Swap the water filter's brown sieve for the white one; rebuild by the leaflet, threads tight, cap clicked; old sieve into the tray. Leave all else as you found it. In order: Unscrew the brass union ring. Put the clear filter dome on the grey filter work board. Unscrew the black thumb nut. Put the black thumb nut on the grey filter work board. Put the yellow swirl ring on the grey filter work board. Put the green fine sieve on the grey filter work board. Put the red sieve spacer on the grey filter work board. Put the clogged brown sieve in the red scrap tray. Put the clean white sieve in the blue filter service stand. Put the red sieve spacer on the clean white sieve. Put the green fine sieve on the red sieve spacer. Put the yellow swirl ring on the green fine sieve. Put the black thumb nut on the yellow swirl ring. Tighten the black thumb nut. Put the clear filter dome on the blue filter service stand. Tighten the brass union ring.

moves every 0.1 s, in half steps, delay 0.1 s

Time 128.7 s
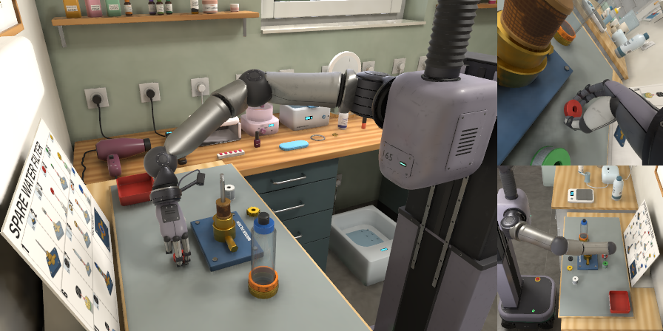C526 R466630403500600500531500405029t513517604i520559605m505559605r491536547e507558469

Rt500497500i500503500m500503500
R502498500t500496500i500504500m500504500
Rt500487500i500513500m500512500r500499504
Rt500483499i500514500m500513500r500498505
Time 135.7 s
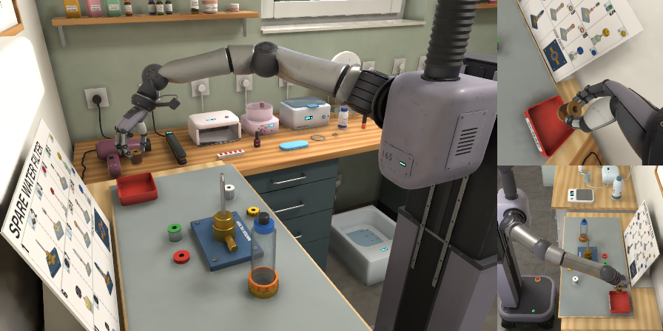C526 R426601469501600500428501431026t513518604i520556606m505557605r491536547e514546491

hold
hold
hold
hold
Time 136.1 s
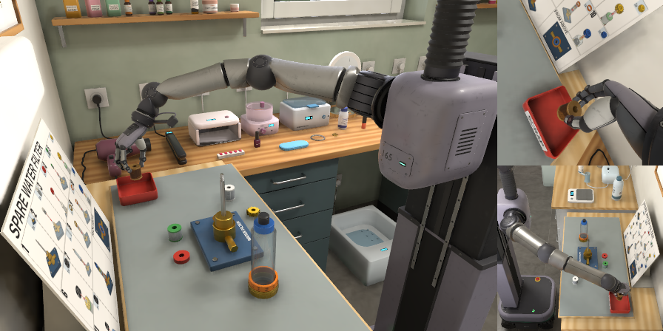C526 R424611471500600500426500433026t513518604i520556606m505557605r491536547e512552489

hold
Rt500512497
hold
hold
hold
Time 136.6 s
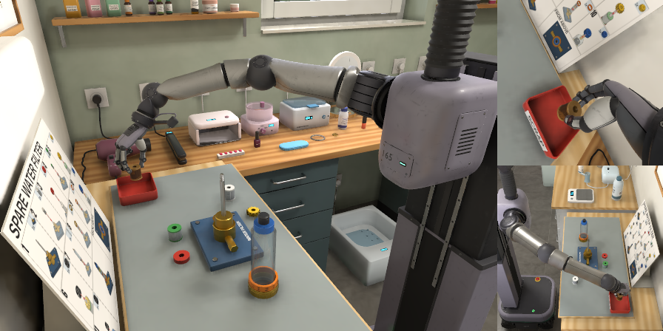C526 R424611471500600500426500433025t513519604i520556606m505557605r491536547e512552489

R502512502
R499530504
R497552504
R498562502498500500500
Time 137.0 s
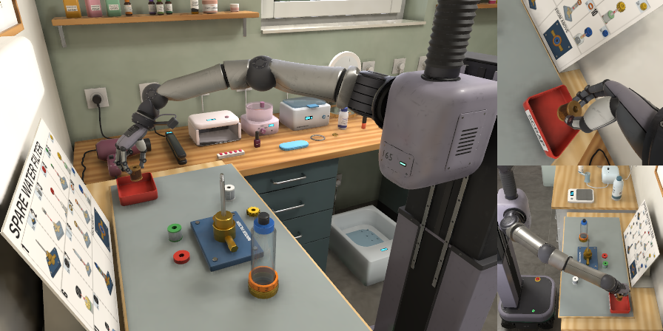C526 R424613471500600500426500433025t512519604i520556606m505557605r491536547e512553489

R500554500
R502536500
hold
hold
